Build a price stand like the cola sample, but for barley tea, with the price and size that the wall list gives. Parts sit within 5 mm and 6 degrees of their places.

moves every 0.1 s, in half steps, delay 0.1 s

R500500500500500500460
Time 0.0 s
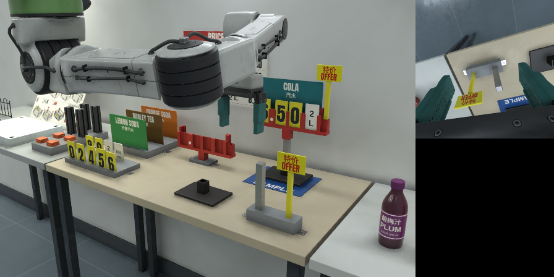C518 R520568485500600500427500568094e494523409

R501502503500504500460
R504506508500512500460
R508510513500522500460
R510512517500530500460
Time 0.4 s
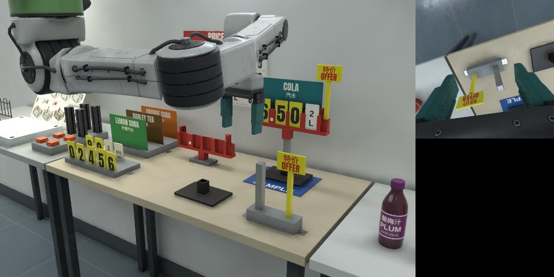C518 R521568486500600500429500571082e494523409

R512514521500534500500
R514516522500536500500
R514518522500536500500
R514518522500538500500
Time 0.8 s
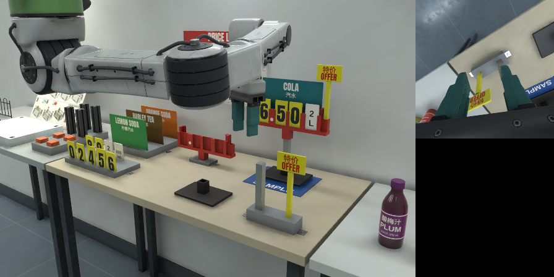C518 R524572491500600500451500587043e497524413

R514516522500538500500
R514516522500538500500
R514516522501538498500
R514518522501536498500
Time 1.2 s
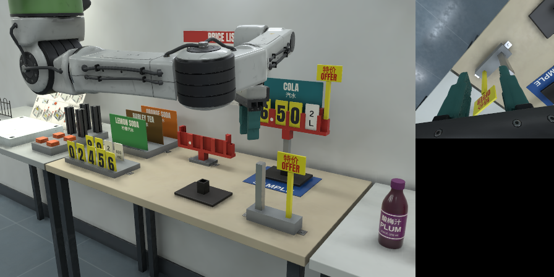C518 R527576495500600500477500597042e500525418

R514516522500536500500
R513516524500538500500
R514518522500538500500
R514518522500536500500
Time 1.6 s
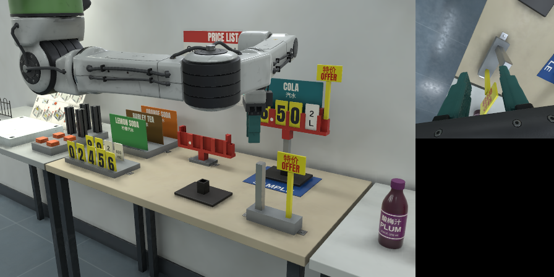C518 R530579500500600500505500600042e502527422

R514516522500536500500
R513516524500538500500e510514521
R514516522501538498500e508520520
R514516522501538498500e508514520
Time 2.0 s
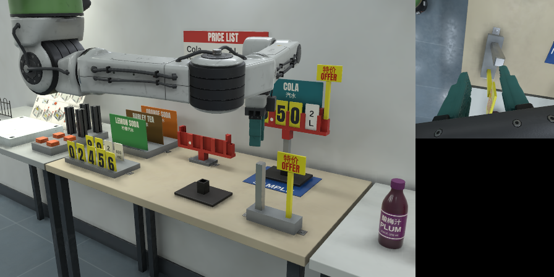C518 R533583505500600500532500595042e505529427

R512516518500538500500e509510523
R509514516500536500500
R508530513500528500500
R510554514500518500500
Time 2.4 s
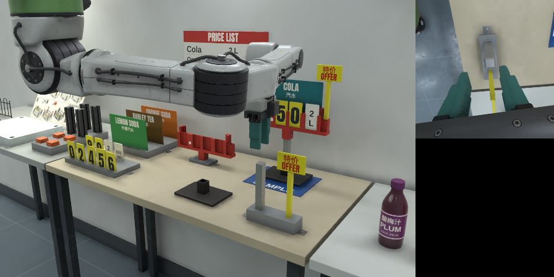C518 R535587509500600500556500583042e506532431

R506570512500508500500
R503568507
R500558500
R500546500
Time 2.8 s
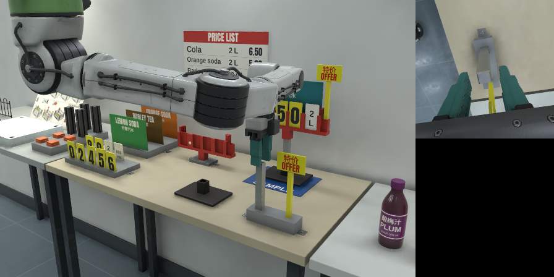C518 R537600511500600500560500580042e506539434

R498530499
hold
hold
hold
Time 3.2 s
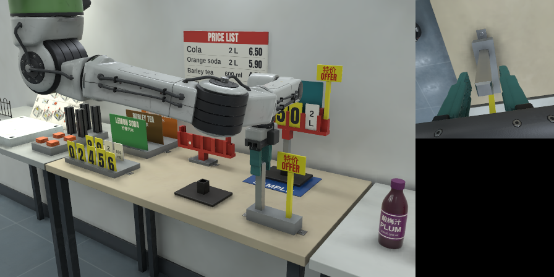C518 R536606511500600500560500580042e506542434

hold
R500500500500502500460
R500500500500502500460
R500500500500500500460
hold
R500498500500500500467
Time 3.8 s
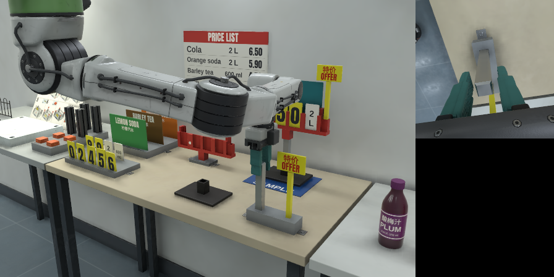C518 R537606511500600500561500579033e506542434

hold
hold
hold
R500496500
R500478500
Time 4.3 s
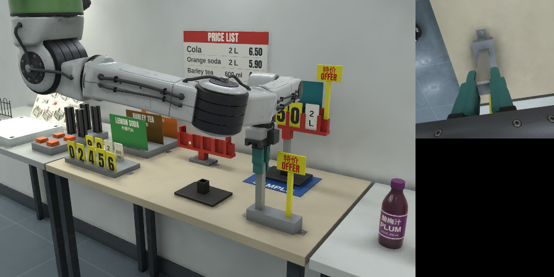C518 R537606511500600500561500579019e506542434

R500456500
R496432502
R488422511
R463440535e511476522
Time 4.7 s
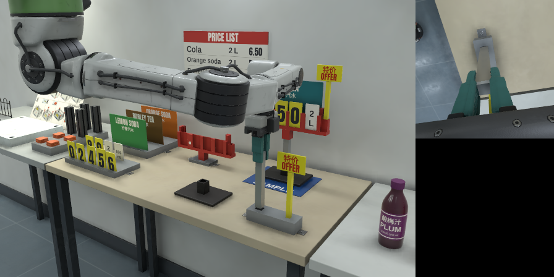C518 R536595511500600500561500579019e507537434

R442466560e514492539
R430484573e517496553
R428488572e515500559
R427490574
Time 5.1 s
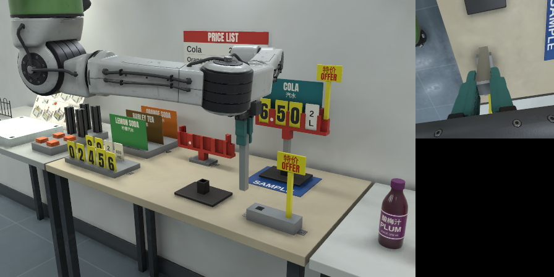C518 R524588523500600500561500579019e509534441

R427492574
R427492574500502500500
R427490574
R428490572
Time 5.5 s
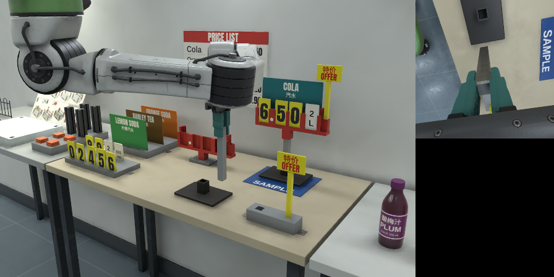C518 R509587539500600500561500579019e512533455

R435496567
R452512549
R471526528
R486530513
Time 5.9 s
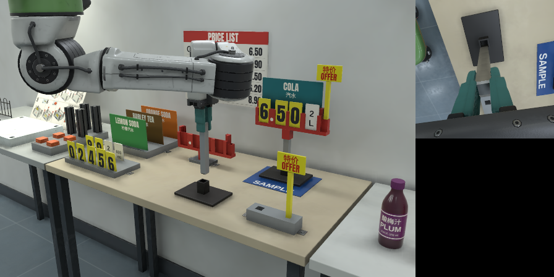C518 R497588551500600500561500579019e513533470

R495526504
R500514500
R501504498
hold
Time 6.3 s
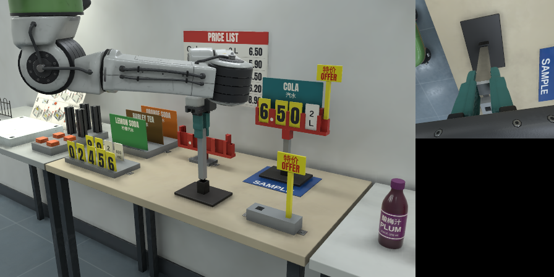C518 R496592552500600500561500579019e512536471

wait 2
R501504498
R501508498502500501500
R501508498
R500506500
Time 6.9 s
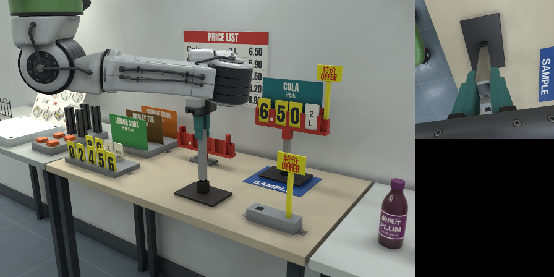C518 R496593552500600500561500579019e512537471

R500508500
R500508500
R500508500
R500510500
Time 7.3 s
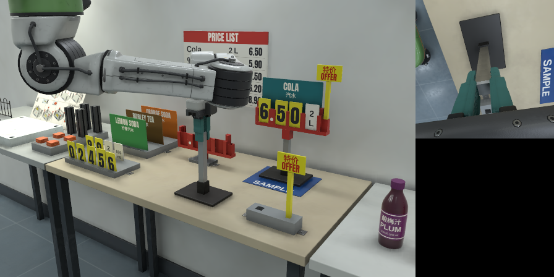C518 R496595552500600501561500579019e512538471

R500512500
R500510500
R500510500
R500510500e498514499
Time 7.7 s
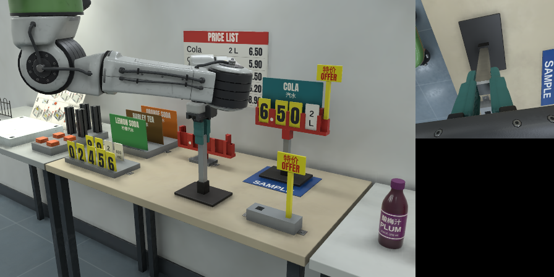C518 R496597552499600501561500579019e512539471

R500512500
R500510500
R500510500
R500510500
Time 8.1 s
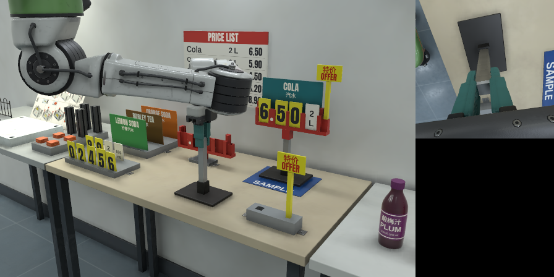C518 R496600552499600501561500579019e512541471

R500510500
R500510500
R500512500
R500510500
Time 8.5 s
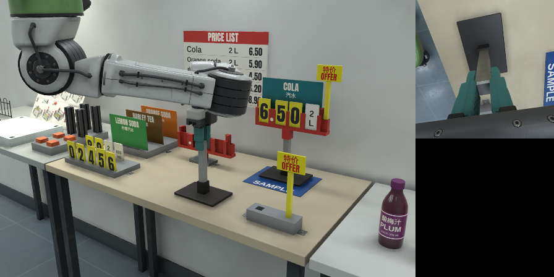C518 R496602552499600500561500579019e511542471

R500506500
R500504500
hold
hold
R500500500
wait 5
R500500500500500500513
hold
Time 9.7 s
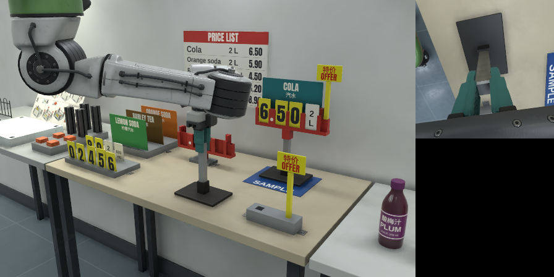C518 R496604552499600500561500579019e511543470

hold
hold
hold
hold
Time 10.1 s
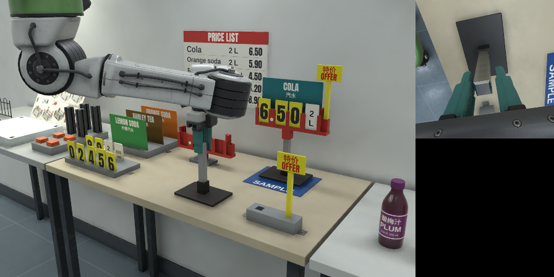C518 R496604552499600500561500579032e511543471

R500494500
R498480499
R498464499
R500454500
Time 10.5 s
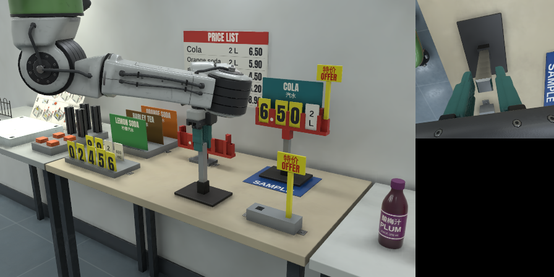C518 R496601552499600500561500579032e511542471

R500454500
R500464500
R500476500
R500488500
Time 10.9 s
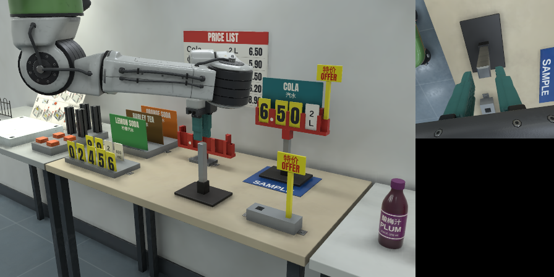C518 R496593552499600501561500579032e512537471

hold
hold
hold
hold
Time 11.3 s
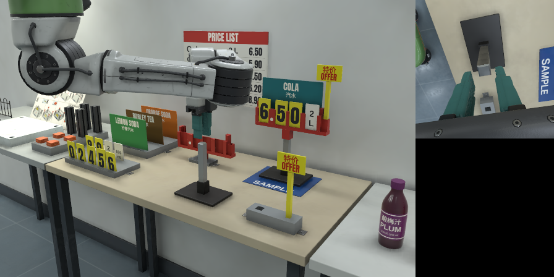C518 R496592552499600500561500579032e512536471

B502505500
B506515500
B510526500
B514537500
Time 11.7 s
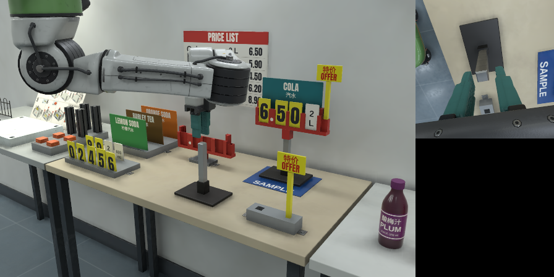C518 R494592556499600501561500579032e511536473

B517546500
B520553500
B522557501
B522559501
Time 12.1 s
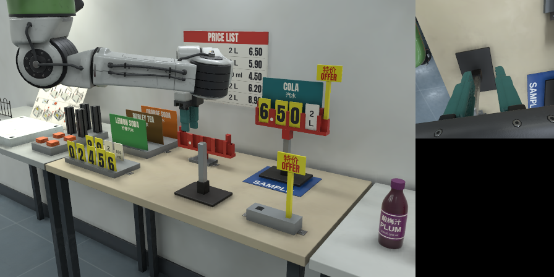C518 R484592576499600501561500579032e502537492

B522558500
B520553500
B518547501
B515539501
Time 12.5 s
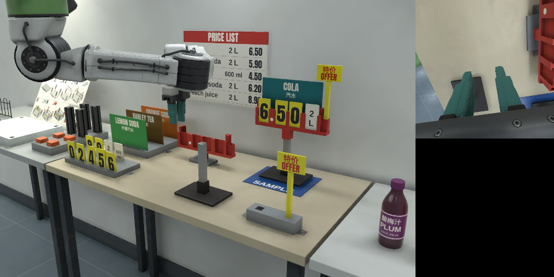C518 R472592600499600500561500579032e490536516

B511528500
B506516500
hold
hold
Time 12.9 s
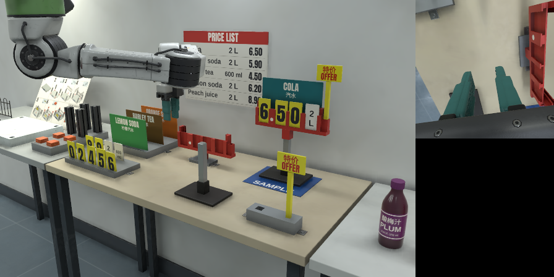C518 R467592610499600500561500579032e484536529

hold
hold
R515508510
R534518521
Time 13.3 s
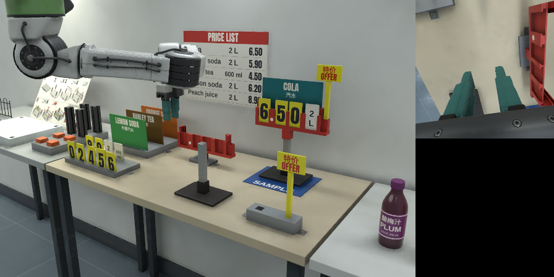C518 R467592610499600500561500579032e483536529

R554532535
R568538542
R576544548
R579546550
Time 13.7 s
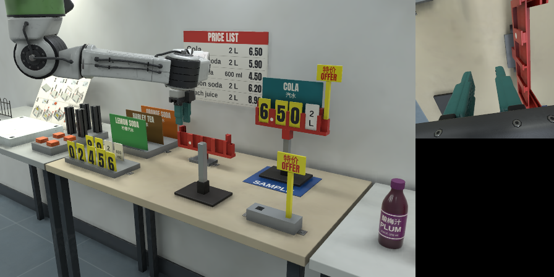C518 R479599618499600500561501579032e483538534

R575550550499498497500
R567552544
R542556527
R516558509
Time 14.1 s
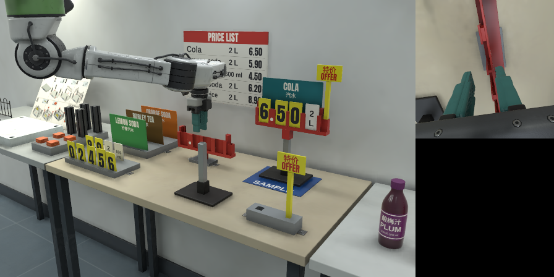C518 R494610627499600499561501580032e480542546

R502552501
R499538502
R500520500
hold
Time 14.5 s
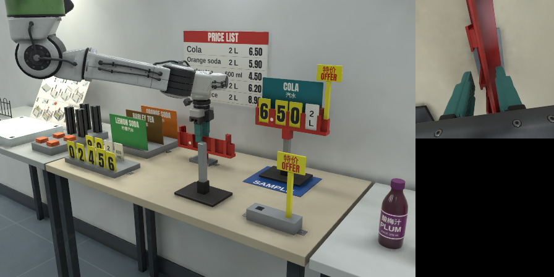C518 R495620628500600500561500580032e478547548

hold
hold
hold
Re503486502
Re507464505
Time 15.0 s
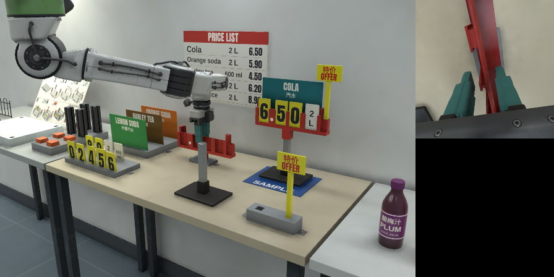C518 R495620628500600500561500580032e478547548

Re508450510
Re505450513
Re504450512
R497500501e501452516
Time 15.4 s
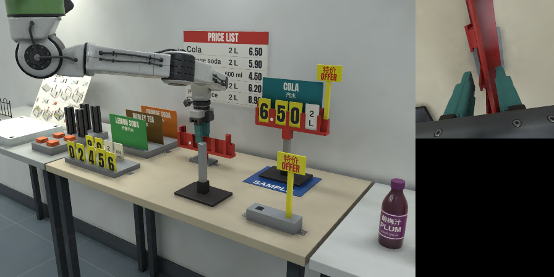C518 R495620628500600500561500580032e479539550

Re499452519
R500498500e496452519
Re494452520
Re492452521
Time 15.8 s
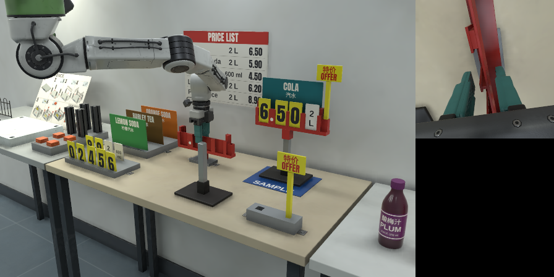C518 R495620628500600500561500580032e479528554

Re491458520
Re490462522
hold
hold
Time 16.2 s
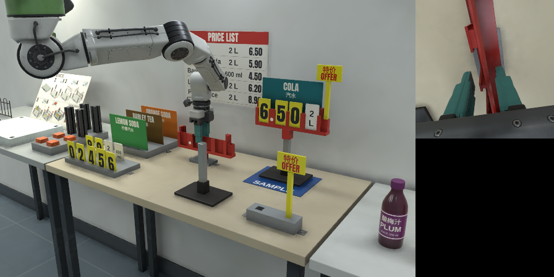C518 R495620628500600500561500580032e477519559

hold
hold
R500500500500500500468
hold
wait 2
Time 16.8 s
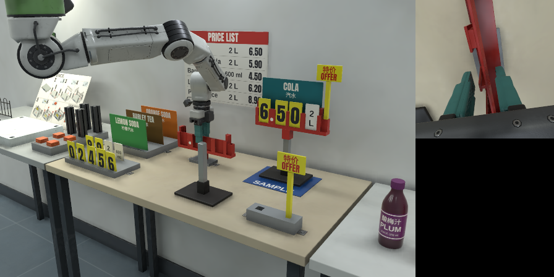C518 R495620628500600500561500580029e477519559

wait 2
R500498500
hold
R500496500
R500480500
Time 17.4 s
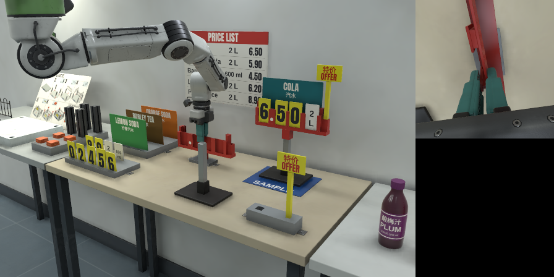C518 R495620628500600500561500580011e477519559

R500456500e506486480
R499428497e510478468
R501412488e510464461
R500416461e509444448
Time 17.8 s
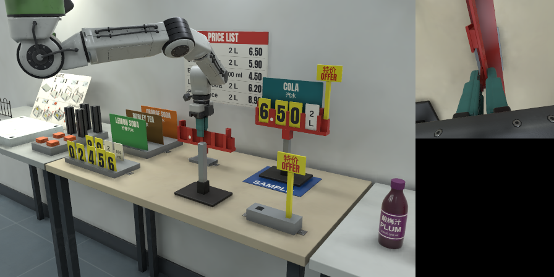C518 R495612627500600500561500580011e478516555

R500430430e510436429
R501446408e512448409
R501452401e511464396
R500456398e503462397
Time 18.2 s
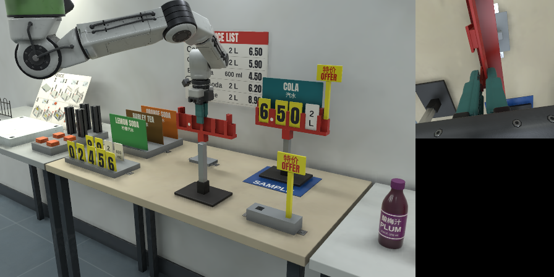C518 R495597615501600500561500580011e480504541

R499456400499502502500e497468398
R499454400e494480396
R502456399
R501456401e481484394
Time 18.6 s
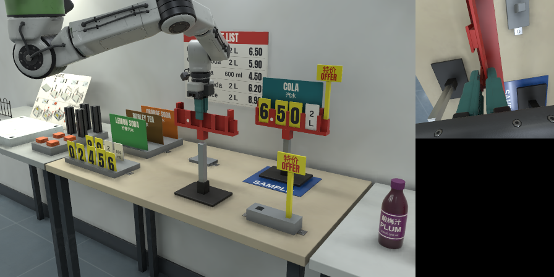C518 R495588594500600500561500579011e480498519

R498456401e477490394
R499456400e472500390
R501454401e465498396
R501456401e461510398
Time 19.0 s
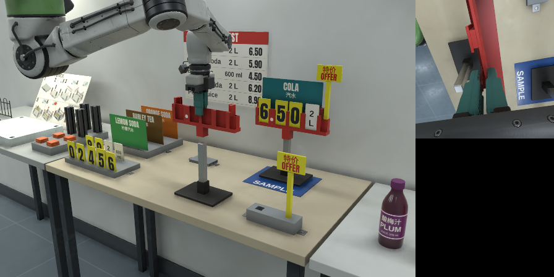C518 R495579572500600500561500579011e475495496

R500460405500502500500e457506407
R500480422e463502431
R499502448e475500458
R499520473
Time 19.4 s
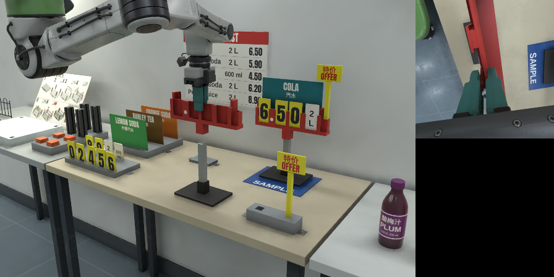C518 R495571553500600500562500579011e467496477

R500526490
R500518500
hold
hold
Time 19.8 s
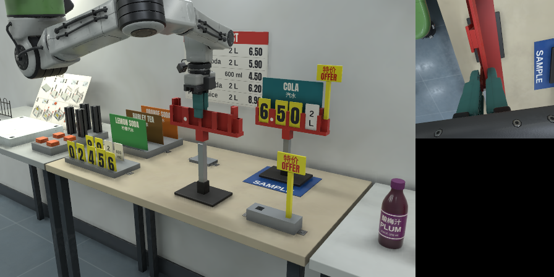C518 R495576550500600500562500579011e466498475

hold
R500500500
R500504500
R500508500
R500508500
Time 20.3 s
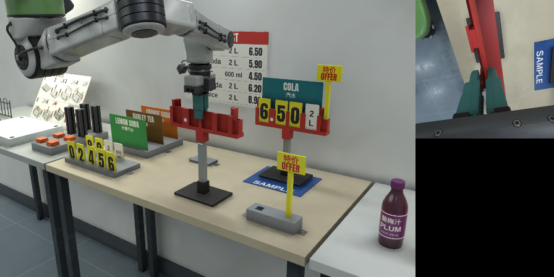C518 R495577550500600500562500579011e466499475

R500506500
R500506500
R500508500
R500510500
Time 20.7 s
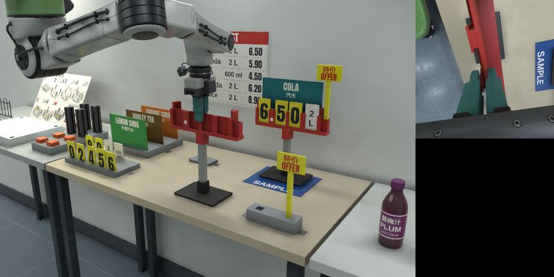C518 R495579550500600500562500579011e467500475

R500510500
R500510500
R500508500
R498508499
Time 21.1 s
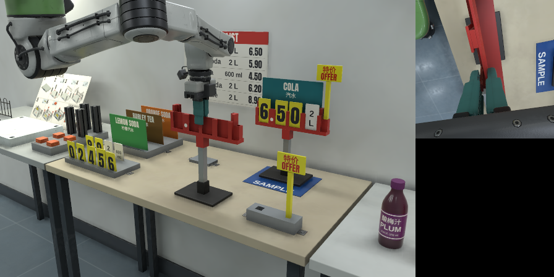C518 R495581550500600500562500579011e467501475

R498510499
R500510500
R500510500
R500510500
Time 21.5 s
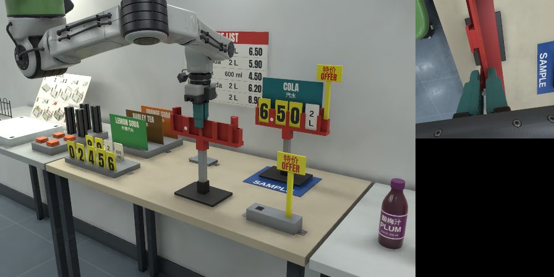C518 R495583550500600500562500579011e468502475

R500510500
R500508500
R500508500
R499506502
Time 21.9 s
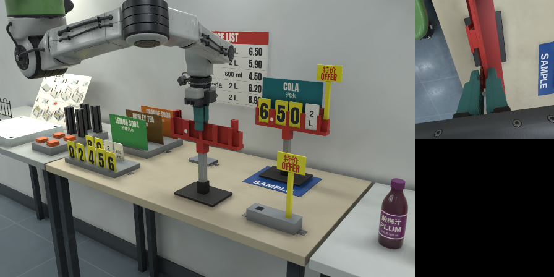C518 R495586550500600500562500579011e468504475

R499504502
hold
hold
R498502499502500501517
hold
